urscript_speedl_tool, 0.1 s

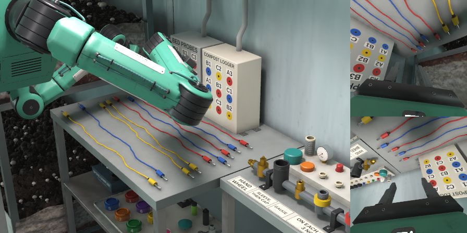R 63 709 1747, 64 74 20, -32 2 95, 70. L -181 750 2114, 28 71 65, -92 0 40, 48. Base. Camera 1800, -1 42 91, 100 3 0

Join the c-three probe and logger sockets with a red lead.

speedl(in_tool([-0.003, -0.003, 0.144, 0.50, -0.02, 0.47]), a=5) # right
rq_move(102) # right
speedl(in_tool([-0.060, 0.035, 0.161, -0.54, -0.02, -0.43]), a=5) # left
rq_move(162) # left
set_base([0.000, 0.000, 0.00])
